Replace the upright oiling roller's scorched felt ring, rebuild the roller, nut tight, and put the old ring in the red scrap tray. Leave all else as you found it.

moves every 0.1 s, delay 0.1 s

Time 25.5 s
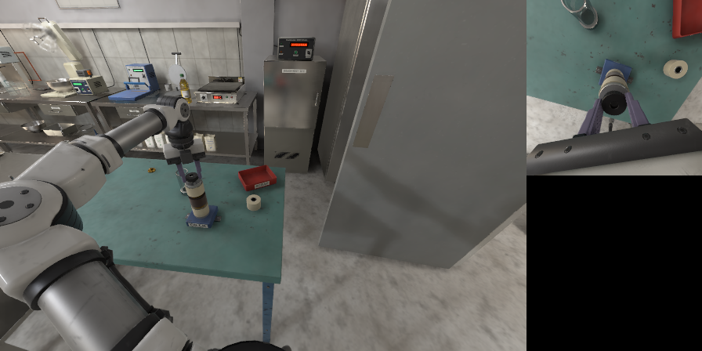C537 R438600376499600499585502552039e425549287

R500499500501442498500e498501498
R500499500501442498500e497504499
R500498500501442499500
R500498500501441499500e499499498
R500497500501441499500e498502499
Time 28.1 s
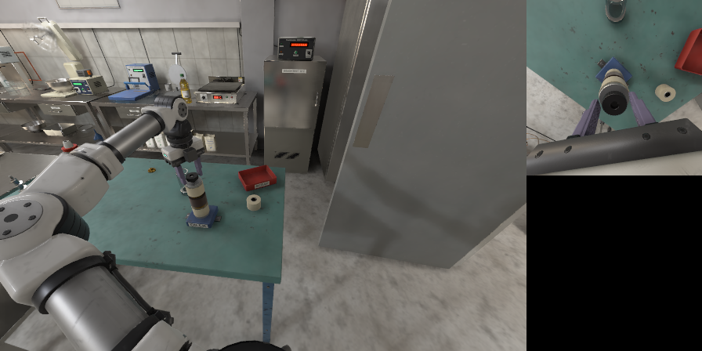C537 R438600376500600500577500564051e423556288

R500500500501555500500
R500500500500555500500
R500501500500555500500
R500500500501555500500
R500500500501555500500
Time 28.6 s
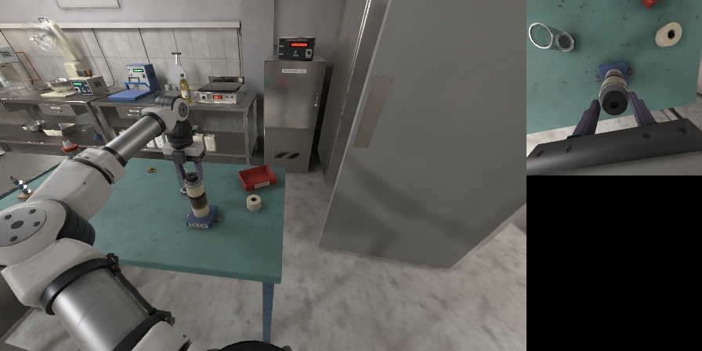C537 R438600376500600500598500481051e422559289

R500500500500555500500
R500500500500555500500e500501501
R500500500500555500500e501496499
R500500500501555500500
R500500500501555500500
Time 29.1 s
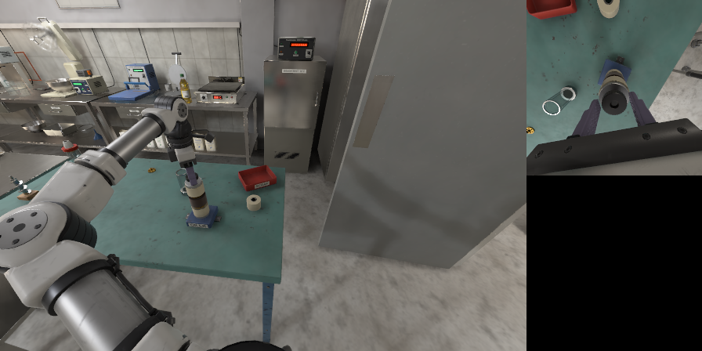C537 R438600376500600500539500408051e422560289

R500500500501555501500
R500500500500555501500e500501501
R500500500500555500500e501493499
R500500500500554500500
R500500500501554500460
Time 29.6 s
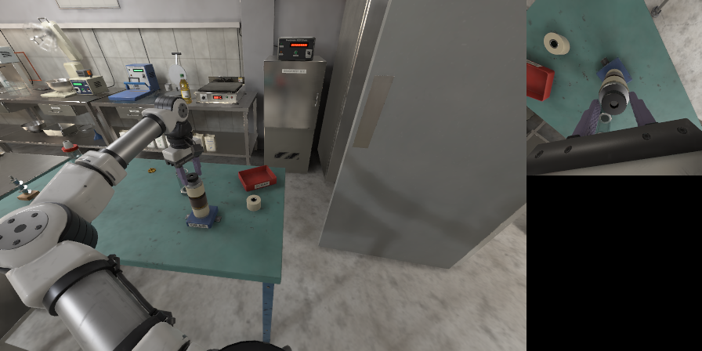C537 R438600376500600500445500417051e421561289

R500500500501555500460
R500500500500552500460
R500501500500533501500
R500500500500513501460
hold
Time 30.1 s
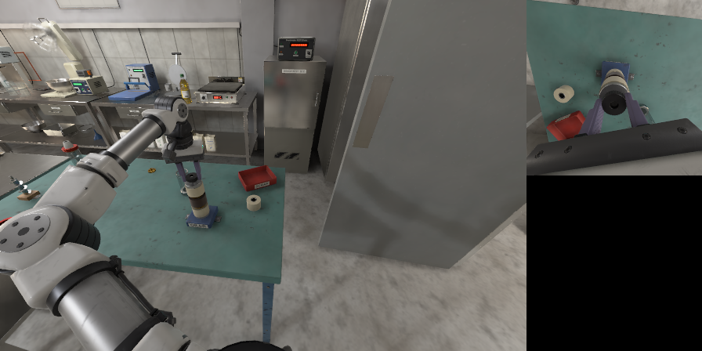C537 R438600376501600500402501479037e421563290

R500500500500499501500
R500500500500491500500
R499500500500481500500
R499500500500464501500
R499500500499450500500
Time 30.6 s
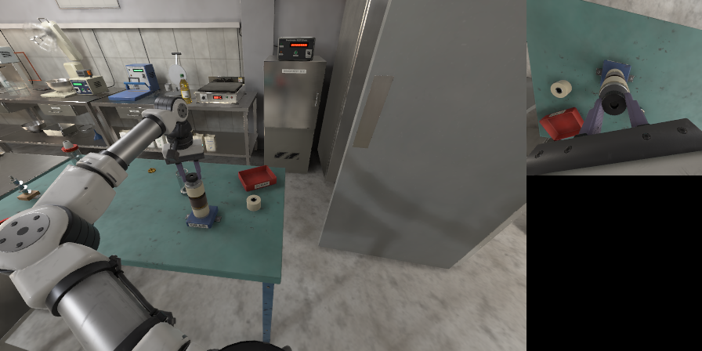C537 R438600376501600500407501462037e421563289

R500500500499443500500
R500500500499442500500
R500500500499442500500
R500500500499442500500
R500500500499442499500
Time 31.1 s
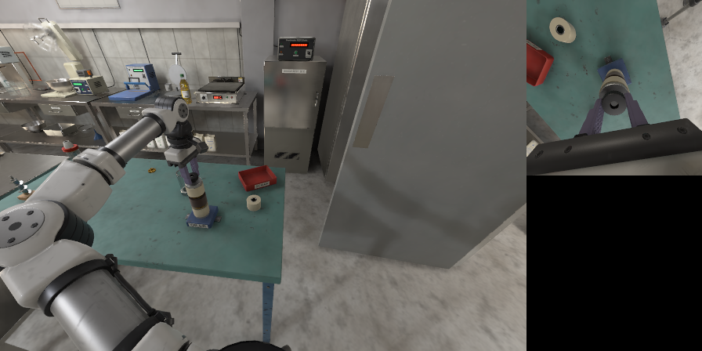C537 R438600376500600501483501402037e422559288

R500500500499442499500
R500500500499441499500
R500500500499441499500
R500500500499442498500
R500500500499442498500
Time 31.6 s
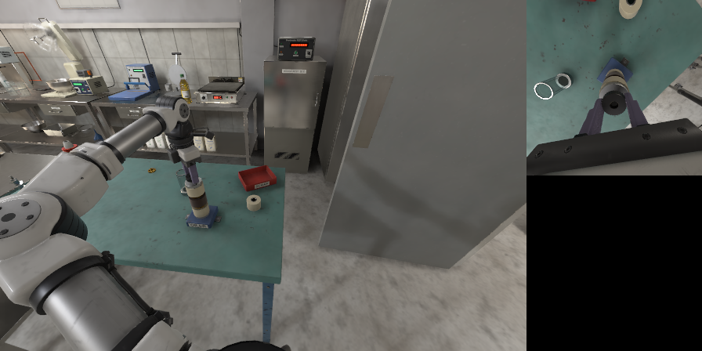C537 R438600376499600501576501435037e423554288

R500500500499442498500
R500500500499442498500
R500500500500442498500e502495499
R500500500500441498500e500500499
R500500500500441498500
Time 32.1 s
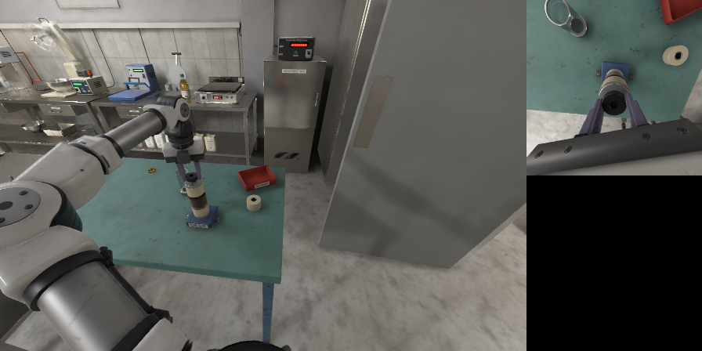C537 R438600376498600500595502533037e424549287

R500500500500442498500e499501499
R500500500501442498500e498503500
R500499500501442498500
R500499500501442498500e498501498
R500498500501442499500e497504498
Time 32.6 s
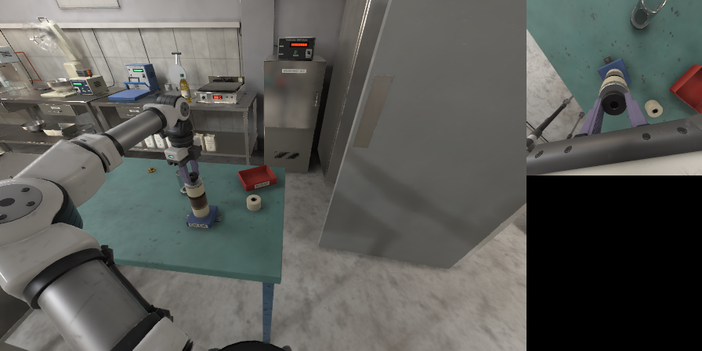C537 R438600376499600499520501598037e425548287

R500497500501442499500
R500497500501445499500e500497498
R500497500501464499500
hold
R500497500501498500500
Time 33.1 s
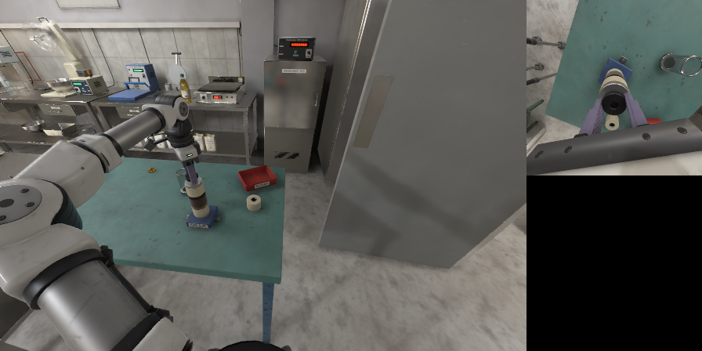C537 R438600376500600499441501580037e425549287

hold
R500497500501501500514
R500498500501503500500
R500500500501504500500
R500500500501503500500
R500501500
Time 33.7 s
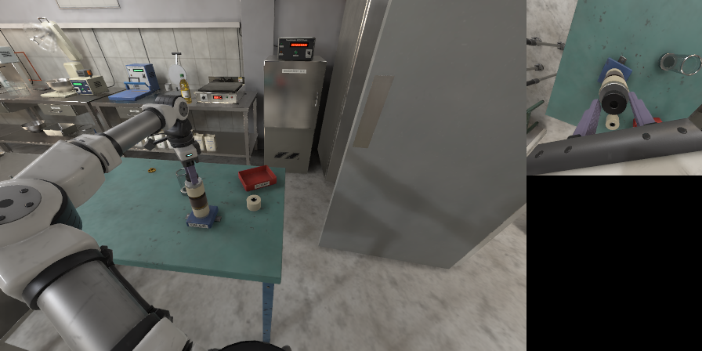C537 R438600376500600500443500582051e425549287

hold
R500501500500504500500
R500500500500523500500
R500500500500544500500
R500501500501556500500
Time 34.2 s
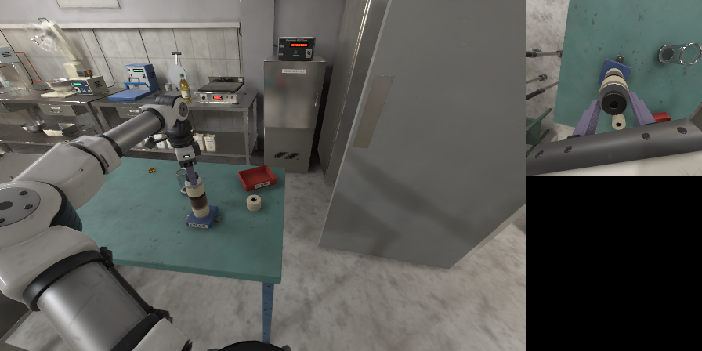C537 R438600376500600500462500593051e425549287

R500501500501558500500
R500500500501558500500
R500500500500558500500
R500500500500558501500
R500500500501558501500
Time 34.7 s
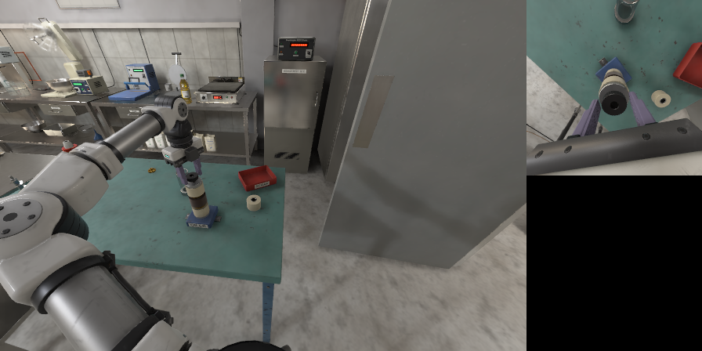C537 R438600376500600500560500580051e423555288

R500500500501558500500
R499500500500558500460
R500501500500558500460
R500501500500554500460
R500500500500535500460
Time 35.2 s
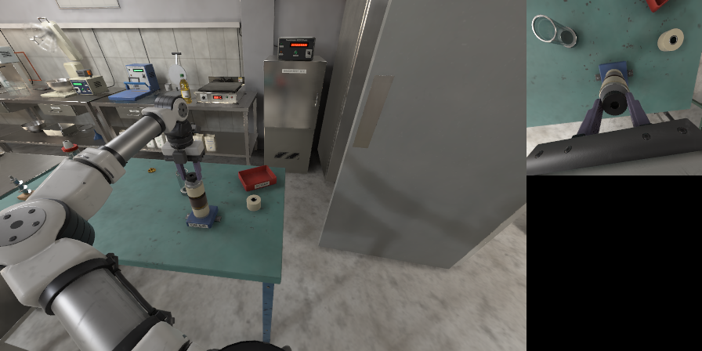C537 R438600376500600500598500480038e422559289

R500500500500514500500
hold
R499500500500499500500
R499500500500491500500
R499500500500481500500
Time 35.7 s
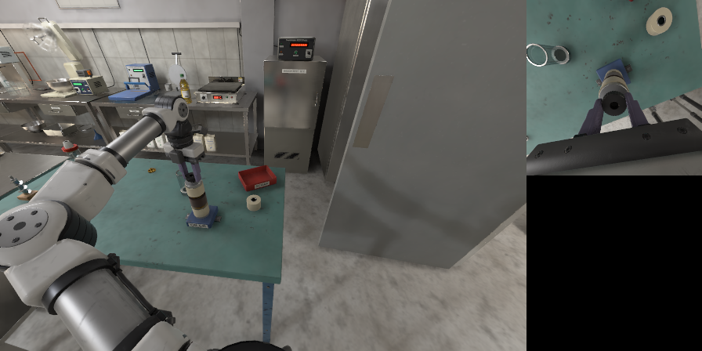C537 R438600376500600500595500470038e422560289

R499500500500465500500e500499499
R500500500500452500500
R500500500500446500500
R500500500499445500500
R500500500499445500500
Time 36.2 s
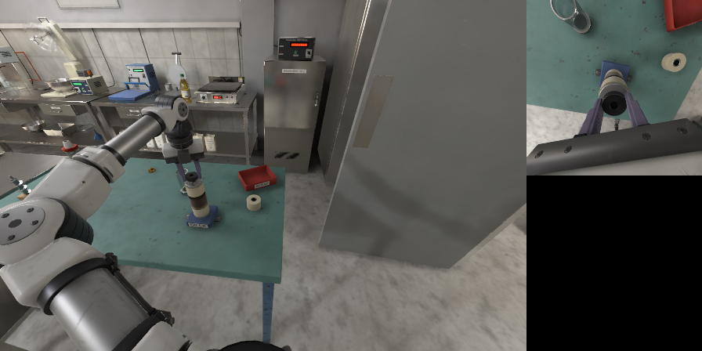C537 R438600376500600500587500550038e422557288

R500500500499444500500
R500499500499444499500
R500499500499445499500
R500498500499445499500
R500498500499445499500
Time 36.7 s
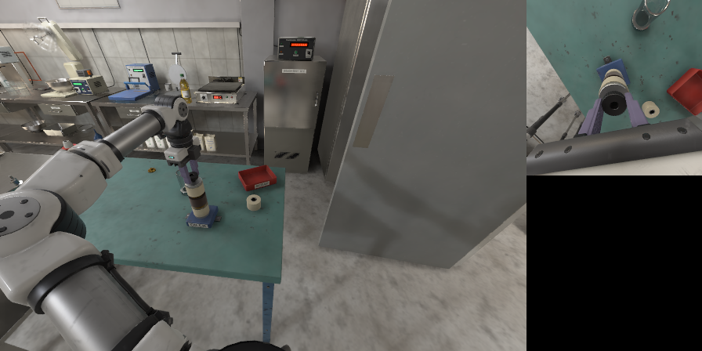C537 R438600376500600501506499600038e423552287

R500497500499444499500
R500497500499448499500e503493500
R500497500499466499500
hold
hold
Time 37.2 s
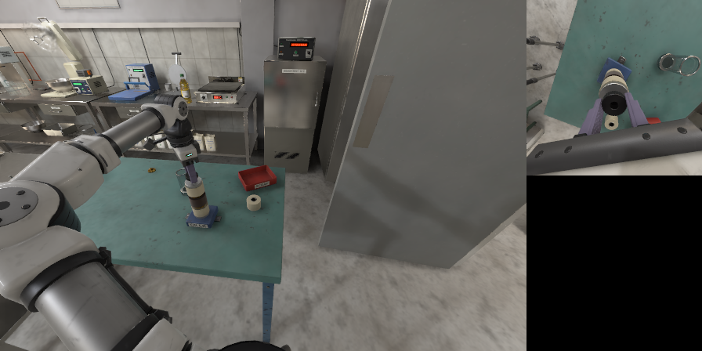C537 R438599376500600500440500580038e425549287

R501500500
R501499500
R500496500
R500492500
R500486500
R501480499500501500500
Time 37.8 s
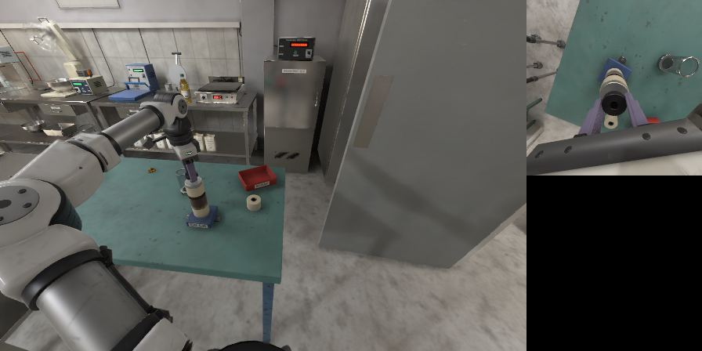C537 R438598376500600500441500580038e425548287

R503477496500506500500
R506479489500511500500
R514485476500511500500
R523493462500508500500e484503473
R526505456500506500500e480511470
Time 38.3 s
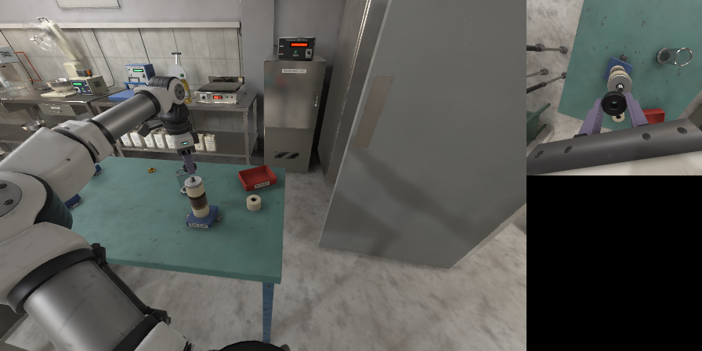C537 R441588371500600500450500587038e425544283

R525518458500507500500
R522531464499509499500
R519540470499510499500
R515547477500511500500
R511550482500512500500
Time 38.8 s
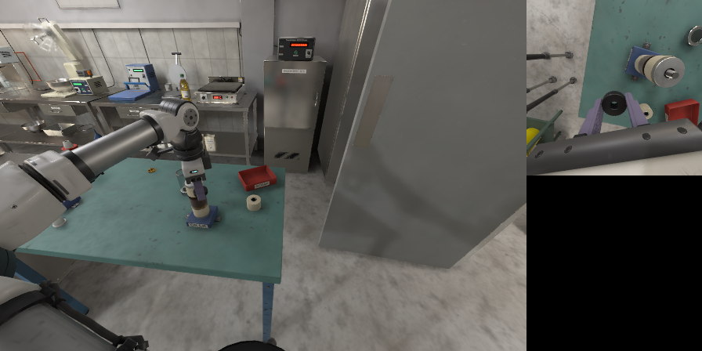C537 R453598352500600500463500593038e417550269

R508552487500513500500
R506553491500513500500
R504554494500514500500e492531501
R503554496500514500500
R501551498500512500500
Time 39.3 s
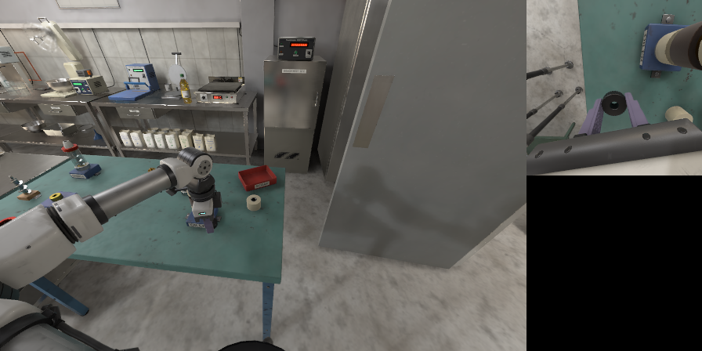C537 R457626345500600500486500599038e412563267

R501546499500511500500
R500536500500510500500
R500525500500509500500
R500515501501507500500
R500509500501505500500
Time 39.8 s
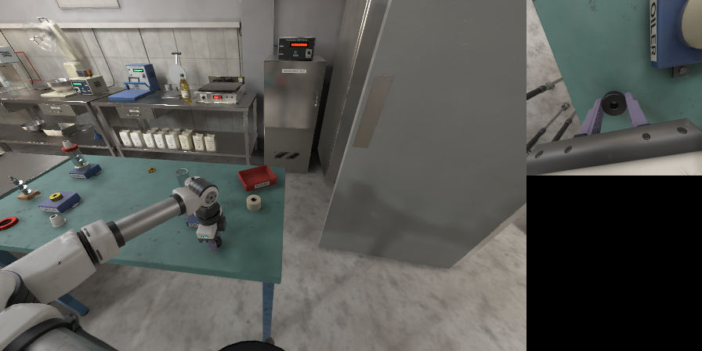C537 R458647345500600500506500600038e411574269

R500505500500503500500
R500502500
hold
hold
R500501500500500500516
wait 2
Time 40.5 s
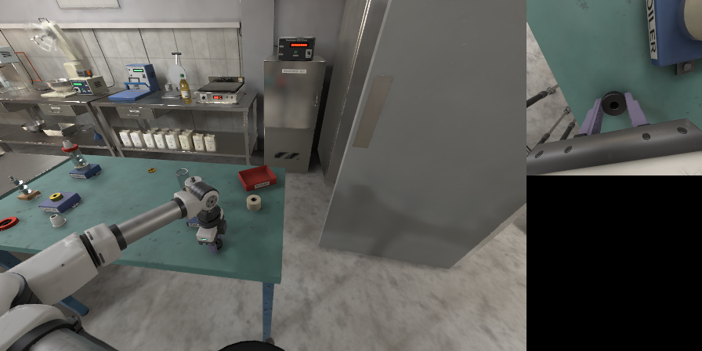C537 R458649345500600501511499599038e410575269

hold
hold
hold
R500499500
hold
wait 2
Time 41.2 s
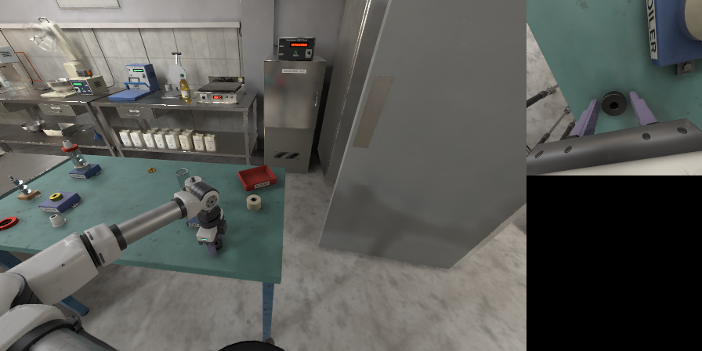C537 R458649345500600500511500599054e410575269

R500494500
R500486500
R500475500500502501500
R499465500501505502500
R498456501502509503500
R497451502503513504500
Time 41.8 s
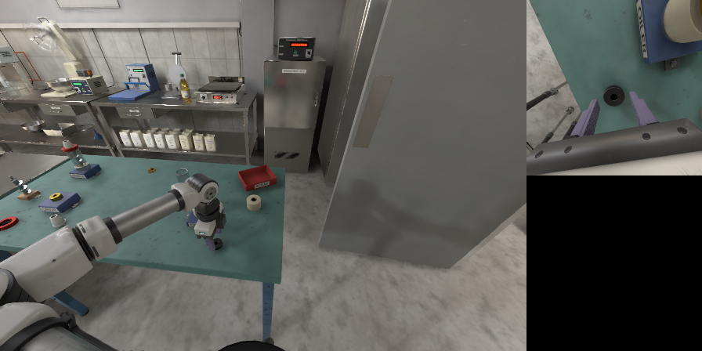C537 R458640345499600501514499599054e411570268

R497449504504516505500e503478494
R496450505505517506525
R494453508505517506500
R493456510504517506500
R492461512504517506500
